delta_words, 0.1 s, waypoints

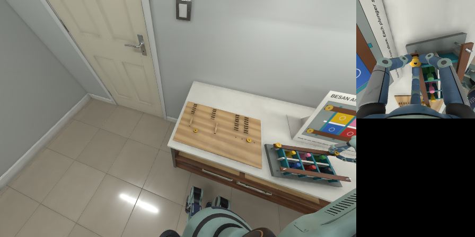R 788 588 171, 1 100 0, -78 1 -62, 18, tips 0 -17 145, 14 8 145, -15 9 145. Base. Head 19 58. Camera 1473, 0 84 54, 100 0 0

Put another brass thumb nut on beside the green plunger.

R left 1 up 2 ccw 4 open 3t500498500i502501500m498501500 B500500500
